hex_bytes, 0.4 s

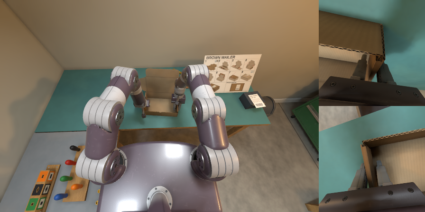R 131 825 458, -2 96 -27, -100 0 7, 26. L -111 823 496, 3 88 47, -100 0 6, 28. Base. Head -2 60. Camera 1623, 0 86 50, 100 0 0

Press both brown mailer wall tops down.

7B28214BB8905A5803B916CD7C554D81691D7F8B32800800800800800
